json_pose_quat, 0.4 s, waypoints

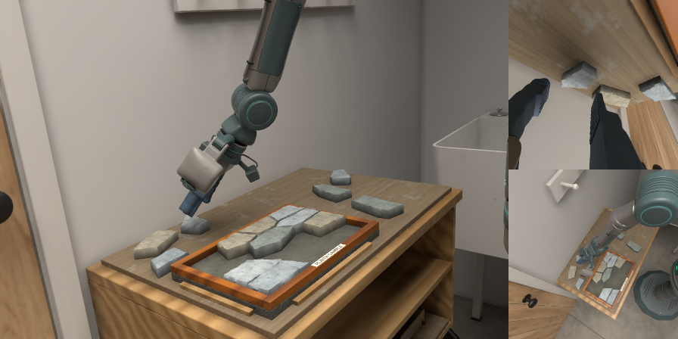R 706 244 74, 50 35 -79, -45 89 10, 68. Base. Camera 2 836 397, 63 -72 -27, -77 -64 -9
{"arm": {"position": [0.706, 0.244, 0.074], "rotation": [0.299, -0.206, 0.924, 0.120], "gripper": 0.068}, "base": [0.000, 0.000, 0.000]}

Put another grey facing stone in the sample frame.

{"arm": {"position": [0.716, 0.240, 0.072], "rotation": [0.305, -0.195, 0.925, 0.112]}}
